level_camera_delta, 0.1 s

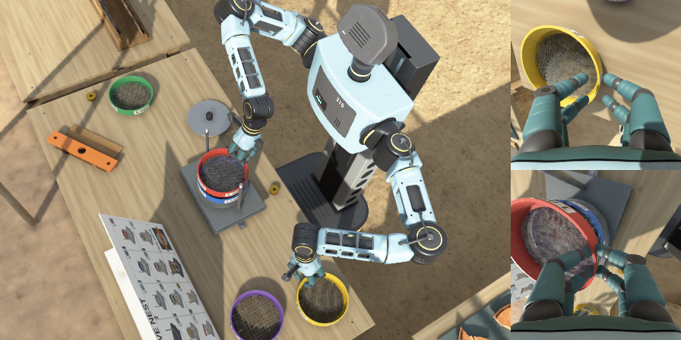R 55 1306 729, -17 97 -16, 70 24 67, 0, tips 18 -8 130, 19 5 129, -19 6 130, -19 -7 131. L 258 1396 385, 17 97 -17, -68 24 69, 19, tips 18 18 131, 19 -18 131, -19 -18 131, -19 18 131. Base. Camera 1458, 7 88 46, 100 -8 0

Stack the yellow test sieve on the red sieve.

R499500501500500500500t501521488i500470478m500465474r500537471 L499500501500500500501i500500500m500500500r500500500 B500500500
